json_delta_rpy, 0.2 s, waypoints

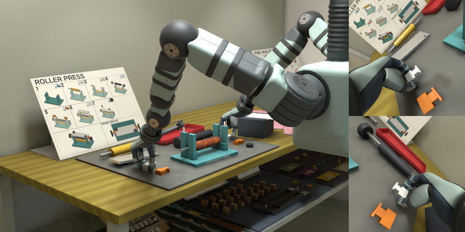R 555 -215 26, 1 14 -99, 100 -4 0, 23, tips 12 20 105, 21 56 106, 5 57 106, -8 36 47. L 550 217 22, -2 -14 -99, -100 4 1, 23, tips 12 -21 105, 20 -56 105, 5 -56 105, -8 -36 47. Base. Camera -460 1219 493, 65 -73 -22, -75 -66 -2

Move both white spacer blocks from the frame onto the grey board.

{"right": {"position": {"x": -2.4, "y": 8.1, "z": 37.0}, "rotation": {"roll": 0.0, "pitch": -0.3, "yaw": 0.0}, "grip": 0.39, "thumb": {"thumb_x": 0.0, "thumb_y": -2.9, "thumb_z": 0.0}, "index": {"index_x": 0.0, "index_y": 4.8, "index_z": 0.0}, "middle": {"middle_x": 0.0, "middle_y": 3.1, "middle_z": 0.0}, "ring": {"ring_x": 0.0, "ring_y": -1.0, "ring_z": 3.5}}, "left": {"position": {"x": 0.1, "y": 0.2, "z": 3.8}, "grip": 0.45, "thumb": {"thumb_x": 0.5, "thumb_y": 7.0, "thumb_z": 0.0}, "index": {"index_x": 0.0, "index_y": -6.5, "index_z": 0.0}, "middle": {"middle_x": 0.0, "middle_y": -7.1, "middle_z": -0.1}, "ring": {"ring_x": 0.0, "ring_y": 1.6, "ring_z": 4.7}}, "base": {"forward": -0.3, "left": -0.3, "turn_left": 0.0}}
